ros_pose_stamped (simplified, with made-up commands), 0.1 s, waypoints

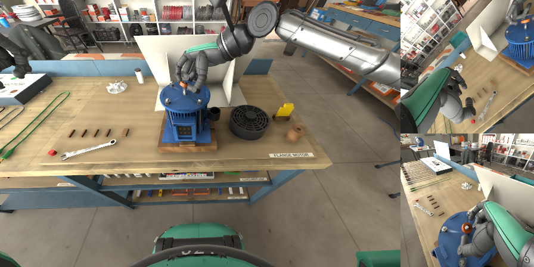R 478 32 200, -32 49 -81, 83 55 1, 23, tips 16 20 106, 17 73 108, 6 44 74, -10 40 66, -21 39 60. L 377 329 274, -1 0 -100, -98 17 1, 11, tips 18 -29 107, 17 -66 108, 7 -43 74, -10 -41 66, -21 -39 59. Base. Head -2 43. Camera 145 -3 410, 62 -2 -78, -3 -100 1
right_pose: {position: {x: 0.4781, y: 0.0324, z: 0.2005}, orientation: {x: -0.450, y: -0.839, z: -0.148, w: 0.267}}
right_gripper: {position: 0.0232}
right_thumb: {thumb_x: 0.0165, thumb_y: 0.0204, thumb_z: 0.1059}
right_index: {index_x: 0.0165, index_y: 0.0733, index_z: 0.1079}
right_middle: {middle_x: 0.0060, middle_y: 0.0439, middle_z: 0.0742}
right_ring: {ring_x: -0.0096, ring_y: 0.0404, ring_z: 0.0660}
right_little: {little_x: -0.0214, little_y: 0.0390, little_z: 0.0598}
left_pose: {position: {x: 0.3768, y: 0.3291, z: 0.2741}, orientation: {x: 0.643, y: -0.766, z: -0.002, w: 0.003}}
left_gripper: {position: 0.0112}
left_thumb: {thumb_x: 0.0177, thumb_y: -0.0285, thumb_z: 0.1067}
left_index: {index_x: 0.0173, index_y: -0.0661, index_z: 0.1082}
left_middle: {middle_x: 0.0066, middle_y: -0.0433, middle_z: 0.0742}
left_ring: {ring_x: -0.0103, ring_y: -0.0405, ring_z: 0.0656}
left_little: {little_x: -0.0214, little_y: -0.0391, little_z: 0.0594}
base: {forward: 0.0000, left: 0.0000, turn_left: 0.000}
head: {pan: -0.034, tilt: 0.749}

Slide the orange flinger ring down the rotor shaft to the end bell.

right_pose: {position: {x: 0.4778, y: 0.0323, z: 0.2000}, orientation: {x: -0.453, y: -0.839, z: -0.145, w: 0.264}}
right_gripper: {position: 0.0170}
right_thumb: {thumb_x: 0.0175, thumb_y: 0.0254, thumb_z: 0.1069}
right_index: {index_x: 0.0175, index_y: 0.0683, index_z: 0.1079}
right_middle: {middle_x: 0.0058, middle_y: 0.0438, middle_z: 0.0748}
right_ring: {ring_x: -0.0097, ring_y: 0.0404, ring_z: 0.0661}
right_little: {little_x: -0.0210, little_y: 0.0389, little_z: 0.0596}
left_pose: {position: {x: 0.3774, y: 0.3287, z: 0.2738}, orientation: {x: 0.641, y: -0.768, z: -0.005, w: 0.002}}
left_thumb: {thumb_x: 0.0177, thumb_y: -0.0277, thumb_z: 0.1067}
left_index: {index_x: 0.0172, index_y: -0.0661, index_z: 0.1082}
left_middle: {middle_x: 0.0066, middle_y: -0.0434, middle_z: 0.0739}
left_ring: {ring_x: -0.0095, ring_y: -0.0407, ring_z: 0.0648}
left_little: {little_x: -0.0217, little_y: -0.0391, little_z: 0.0595}
base: {forward: 0.0000, left: -0.0002, turn_left: 0.000}
